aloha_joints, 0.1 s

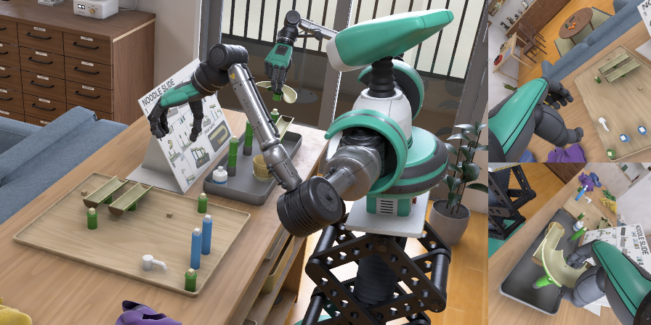R joints 89 86 -66 95 127 -94 -75, 416 -384 212, 2 0 -100, 1 100 0, 32, tips 15 23 124, 23 70 125, 6 70 125, -10 42 56, -22 42 51. L joints 88 84 -35 111 88 -98 25, 433 387 370, 0 -1 -100, -100 -1 0, 50, tips 15 -14 124, 21 -79 126, 4 -80 125, -12 -80 122, -27 -82 109. Torso joints 214. Base. Camera -63 1532 975, 25 -84 -47, -94 -33 9
[1.542, 1.465, -0.619, 1.931, 1.538, -1.707, 0.434, 0.52, 0.015, -0.014, 0.124, 0.021, -0.079, 0.126, 0.004, -0.080, 0.125, -0.012, -0.080, 0.122, -0.027, -0.082, 0.109, 1.546, 1.494, -1.153, 1.659, 2.210, -1.641, -1.301, 0.33, 0.015, 0.023, 0.124, 0.023, 0.070, 0.125, 0.006, 0.070, 0.125, -0.010, 0.042, 0.056, -0.022, 0.042, 0.051, 0.214, 0.000, 0.000, 0.000]

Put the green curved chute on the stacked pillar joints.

[1.542, 1.465, -0.619, 1.931, 1.538, -1.707, 0.434, 0.53, 0.015, -0.013, 0.124, 0.021, -0.079, 0.126, 0.004, -0.080, 0.125, -0.012, -0.080, 0.122, -0.027, -0.082, 0.109, 1.545, 1.490, -1.152, 1.649, 2.204, -1.652, -1.308, 0.18, 0.017, 0.048, 0.116, 0.023, 0.056, 0.122, 0.006, 0.058, 0.120, -0.010, 0.043, 0.056, -0.021, 0.041, 0.051, 0.214, 0.000, 0.000, 0.000]
